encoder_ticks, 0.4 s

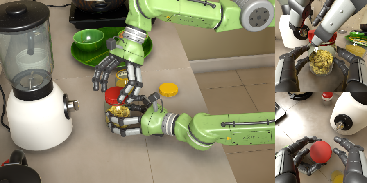R joints -5 42 41 24 50 -93 80, 776 -43 115, 43 41 -80, 69 -72 1, 69, tips 18 -43 147, 18 43 147, -18 43 147, -18 -43 147. L joints -12 9 48 26 98 -27 4, 764 -47 44, 81 -58 -10, -58 -81 0, 65, tips 18 42 146, 18 -39 146, -18 -39 146, -18 41 147. Torso joints 623. Camera 788 890 786, -7 -81 -58, -99 11 -3
1989,2530,2518,2319,2616,988,2960,69,18,-43,147,18,43,147,-18,43,147,-18,-43,147,1915,2156,2596,2340,3162,1736,2089,65,18,42,146,18,-39,146,-18,-39,146,-18,41,147,623

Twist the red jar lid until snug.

2031,2830,2212,2196,2777,933,2634,69,18,-43,146,18,43,147,-18,43,147,-18,-43,147,1915,2156,2595,2341,3162,1736,2087,50,18,16,141,18,1,134,-18,1,134,-18,-1,134,623
